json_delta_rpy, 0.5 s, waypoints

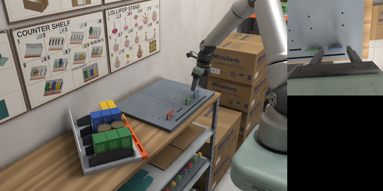R 508 -286 82, 20 0 -98, 0 -100 0, 70. Base. Camera -77 885 688, 56 -69 -45, -79 -61 -3

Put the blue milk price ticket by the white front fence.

{"arm": {"position": {"x": -0.4, "y": 0.5, "z": -35.0}, "rotation": {"roll": -0.1, "pitch": -0.7, "yaw": 0.0}}}
